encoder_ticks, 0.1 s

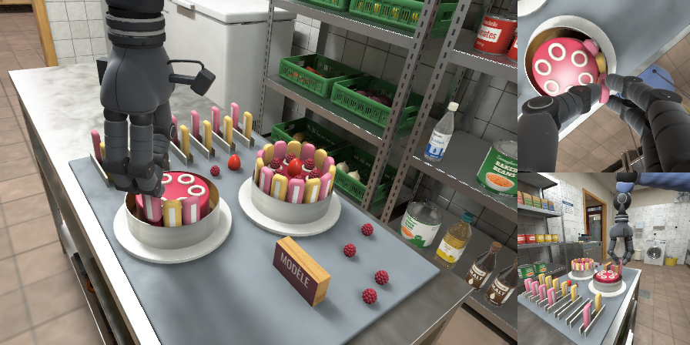R joints 117 24 -117 130 -64 11 -25, 550 -54 145, -2 -2 -100, -79 -61 3, 3, tips 0 -14 177, 15 11 178, -15 13 178. Torso joints 649. Base. Camera 370 -438 434, 59 59 -55, 74 -66 9
3381,2320,717,3527,1320,2168,1760,3,0,-14,177,15,11,178,-15,13,178,649,0,0,2048

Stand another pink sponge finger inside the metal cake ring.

3354,2316,706,3526,1325,2132,1760,0,0,-7,174,15,5,176,-15,7,176,649,0,0,2048
